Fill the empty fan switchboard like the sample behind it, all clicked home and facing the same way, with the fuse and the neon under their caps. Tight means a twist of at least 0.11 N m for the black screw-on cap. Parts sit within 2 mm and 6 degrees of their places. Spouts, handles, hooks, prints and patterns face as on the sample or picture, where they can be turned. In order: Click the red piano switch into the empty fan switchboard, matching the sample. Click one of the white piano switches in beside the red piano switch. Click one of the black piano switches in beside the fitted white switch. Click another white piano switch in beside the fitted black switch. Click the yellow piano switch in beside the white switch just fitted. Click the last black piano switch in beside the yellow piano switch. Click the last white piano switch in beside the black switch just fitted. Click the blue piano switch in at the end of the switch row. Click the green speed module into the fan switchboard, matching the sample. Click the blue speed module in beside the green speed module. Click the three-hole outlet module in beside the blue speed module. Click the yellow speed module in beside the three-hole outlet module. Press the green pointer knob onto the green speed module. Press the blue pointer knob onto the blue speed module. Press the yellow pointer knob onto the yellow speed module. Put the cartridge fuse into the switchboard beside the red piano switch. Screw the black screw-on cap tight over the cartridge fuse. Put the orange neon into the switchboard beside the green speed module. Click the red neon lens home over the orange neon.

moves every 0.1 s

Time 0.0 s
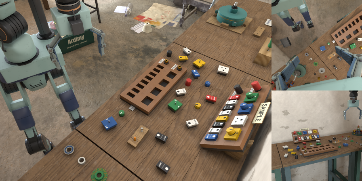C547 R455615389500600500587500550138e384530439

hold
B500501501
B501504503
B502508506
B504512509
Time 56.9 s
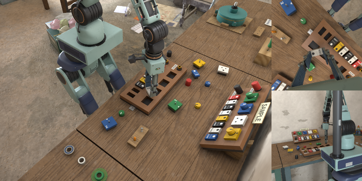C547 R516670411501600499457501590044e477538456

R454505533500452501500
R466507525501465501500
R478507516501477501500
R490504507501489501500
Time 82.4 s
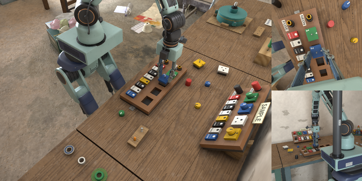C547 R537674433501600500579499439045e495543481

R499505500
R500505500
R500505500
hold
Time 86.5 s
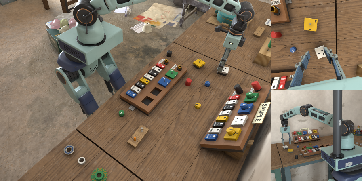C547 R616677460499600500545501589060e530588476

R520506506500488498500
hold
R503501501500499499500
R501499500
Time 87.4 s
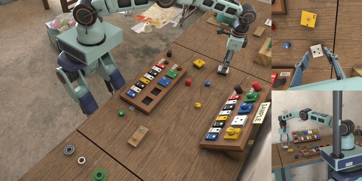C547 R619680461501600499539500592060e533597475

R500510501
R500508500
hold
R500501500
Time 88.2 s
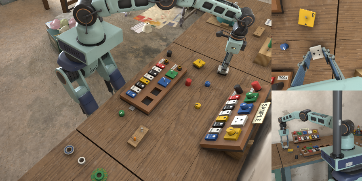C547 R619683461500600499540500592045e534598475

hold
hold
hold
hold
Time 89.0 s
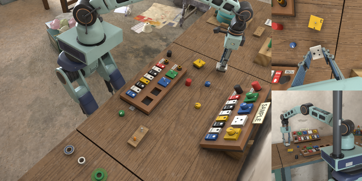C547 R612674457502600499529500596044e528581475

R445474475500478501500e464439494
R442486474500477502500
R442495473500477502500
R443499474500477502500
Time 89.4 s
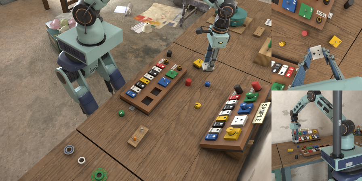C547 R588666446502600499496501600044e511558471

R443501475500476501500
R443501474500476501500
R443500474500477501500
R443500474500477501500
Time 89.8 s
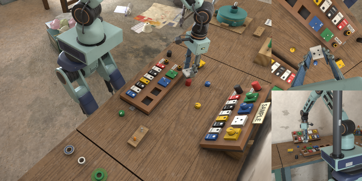C547 R563667435502600500461501592044e496546464

R443500474500476501500
R444500474500477501500
R446504474500478501500
R449509476500479501500
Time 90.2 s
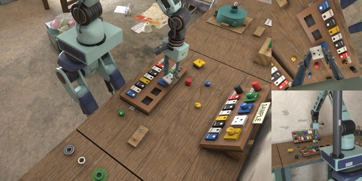C547 R539667424502600500432501574044e482539459

R462513482499484501500
R477514490499490501500
R490509496500495501500
R497504498
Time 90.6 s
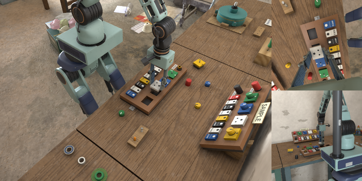C547 R527672419501600500421501561044e478539456

hold
hold
R499503500
R499506499500499500500
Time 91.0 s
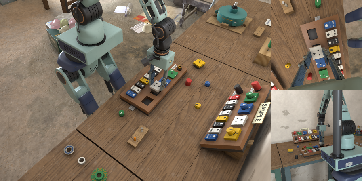C547 R527673419501600500421501561044e479539455

R499508499
R500508499
R500507500
R500506500
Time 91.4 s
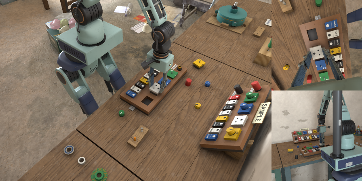C547 R527677419501600500420501560044e481540454

hold
hold
hold
R500503500
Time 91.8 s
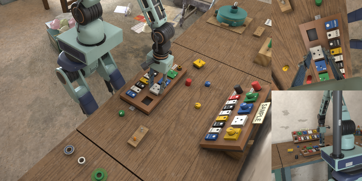C547 R527678419501600500420501560044e481540453

R500507500
R500511500
R500513500
R500513500e510506499
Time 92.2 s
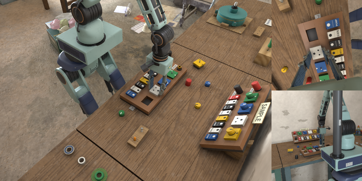C547 R527680419501600499420501560044e483542452

R500517500e511507498
Re509507496
R500515500
R500508500
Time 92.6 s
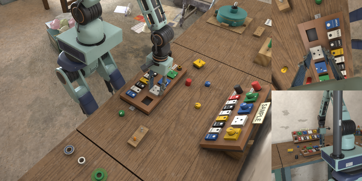C547 R527680419501600500420501560044e484542453

R500500500
R500498500
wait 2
R500497500
hold
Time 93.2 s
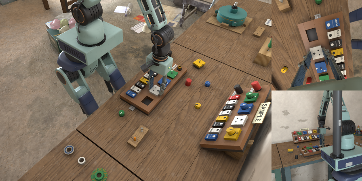C547 R527680419501600500420501560044e483542453

hold
R500497500500500500515
hold
hold
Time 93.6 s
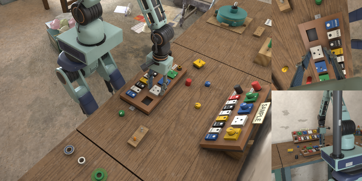C547 R527679419501600499420501560060e483541453

hold
R503498503
R509493508500501500500
R519488517500502500500
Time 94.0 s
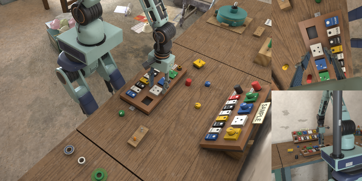C547 R529677421501600499421501561060e483541455

R530487527500503501500
R539489535500504501500
R543493539500504500500
R546496540500505499500
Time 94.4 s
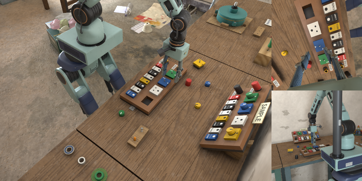C547 R546673436500600499424501566060e488541462

R546499540500505500500
R545501540500504500500
R546501541500504499500
R545500540501505499500
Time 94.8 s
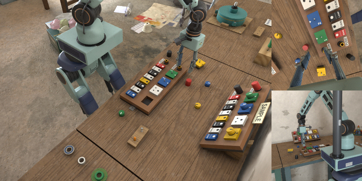C547 R567673453500600499429501571060e499547468

R545500540501505499500
R544504539500504499500
R541508537500504499500
R534510530500503499500
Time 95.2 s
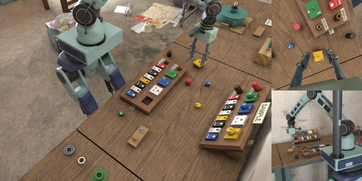C547 R585675470500600499434501575060e510556475

R523508520500502499500e516516512
R513505510e509509508
R505502504501501499500
hold
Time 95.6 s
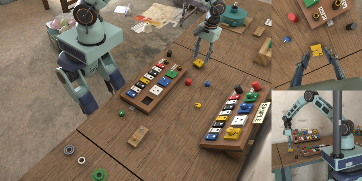C547 R590677474500600500436501577060e515561479

hold
hold
R500506500
R500511500500501500500
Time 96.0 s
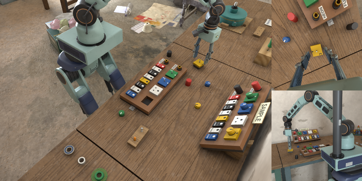C547 R590678474501600500436501577060e515561479

R500514500
R501513500
R500510500
R500506500
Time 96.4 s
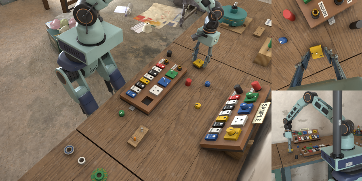C547 R590683474501600500436501577060e517563478

hold
hold
R500500500500500500474
hold
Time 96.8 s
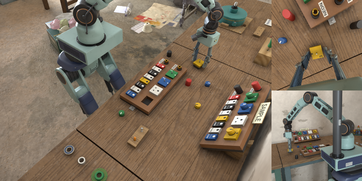C547 R590684474501600500436501577054e517564478

hold
hold
hold
hold
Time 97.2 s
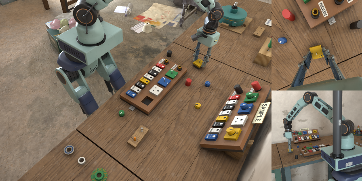C547 R590684474501600500436501577045e517564478

hold
hold
R494487494
R486473486500499500500
R473465474500498500500
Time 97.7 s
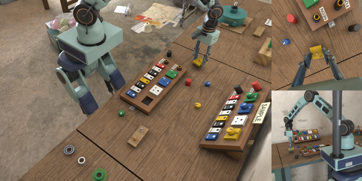C547 R587678471501600500436501577044e514559477

R463468465500497501500
R457478459500496501500
R455488457500496501500
R455496457500496501500
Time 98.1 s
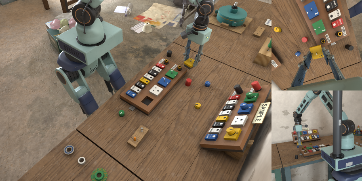C547 R570668455501600500432501573044e499547470

R455499458500496501500
R455500457500496501500
R455500457500496500500e477490489
R455500458499496500500e479491490
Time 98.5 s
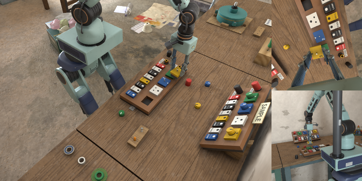C547 R550668436501600500427501569044e488541463

R454500457499496501500e479492488
R455500456500496501500
R456500457500496501500
R456502459499496501500
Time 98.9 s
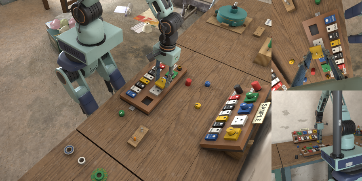C547 R530668418501600500423501564044e479538457

R459505462499496500500
R469509471
R481512481500499501500
R492509492
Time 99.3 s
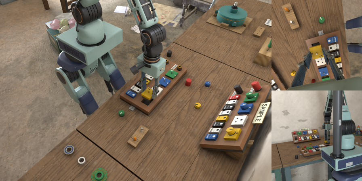C547 R516672405501600500421501561044e475539451

R498503497
hold
hold
R501503501500499500500
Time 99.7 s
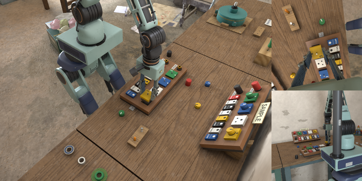C547 R516673404500600499421500561044e476539451

R500507501
R500509501
R500509500
R500511500
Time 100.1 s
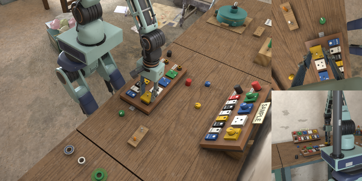C547 R516676405500600500420500560044e477541449

R500513500
R500514500
R500514500
R500513500
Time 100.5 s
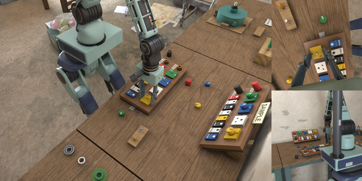C547 R516680405500600500420501560045e479542446

R500516500
hold
R500515500
R500508500
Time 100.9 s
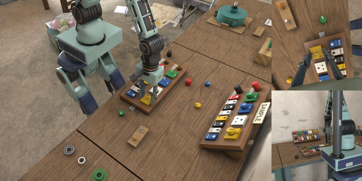C547 R516680405500600500420501560045e480543446

R500500500
R500498500
hold
hold
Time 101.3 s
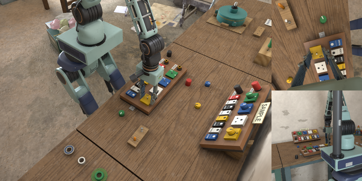C547 R516680405500600500420500560044e479542447

R500498500500500500515
hold
hold
hold
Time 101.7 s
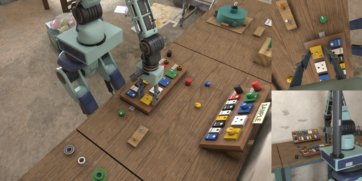C547 R516680405500600500420501560060e479542447

R496496498500504500500
R489487495500512500500
R476482488500524500500
R463484480500538500500
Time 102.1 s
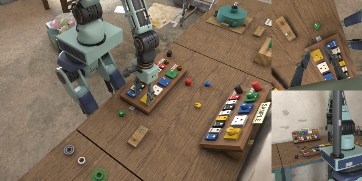C547 R508674401501600499439501579060e475540449

R455494476500547500480
R452507475500551500500e498502494
R459516479500544500500
R471518485500530501500
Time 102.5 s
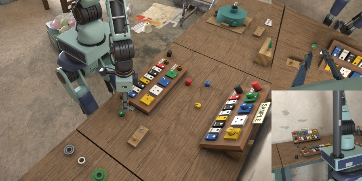C547 R490678391501600499502501600040e473540447

R483514491500517501500
hold
hold
hold
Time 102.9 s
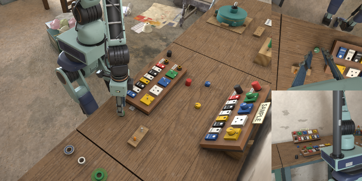C547 R487680390500600499512501599040e474542444

hold
R500506500500500500500
R499512501
R499515501
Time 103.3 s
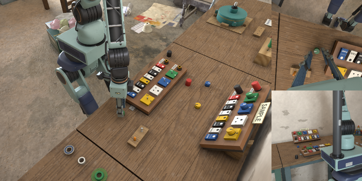C547 R487683390500600500512500599040e475543442

R500514501
R500510500
R500506500
hold
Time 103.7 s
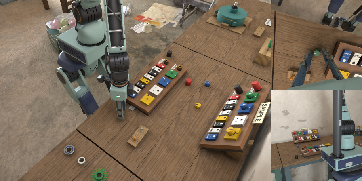C547 R487687390500600499512501599040e476545439

R500501500
hold
R500500500500500500474
hold
hold
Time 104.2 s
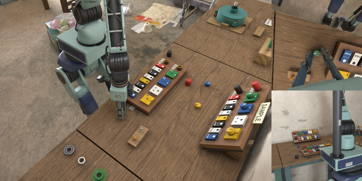C547 R487687390500600499512501599030e476545439

hold
hold
hold
hold
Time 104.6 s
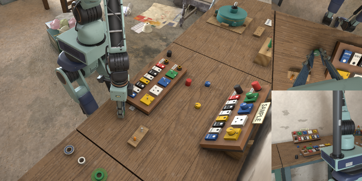C547 R487687390500600499512501599024e476545439

hold
R502487502500499500500
R506474505500497500500
R516467515500491500500
